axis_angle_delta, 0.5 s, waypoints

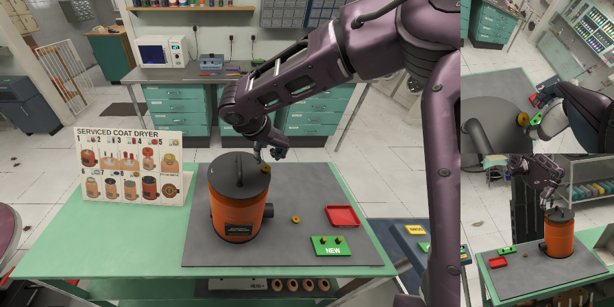R 482 -136 322, 0 0 -100, 29 -96 0, 38, tips 12 14 104, 20 65 105, 5 65 105, -9 34 56, -18 33 50. Base. Camera 134 -9 654, 75 -6 -66, -8 -100 0

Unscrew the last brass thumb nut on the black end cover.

position: 0.0 0.0 -3.9; rotation: 0.00 0.01 -1.00 9.0; gripper: 3.2; thumb: 0.0 0.2 0.0; index: 0.0 -0.2 0.0; middle: 0.0 -0.2 0.0; little: 0.0 0.0 0.0
base: 0.0 0.0 0.0
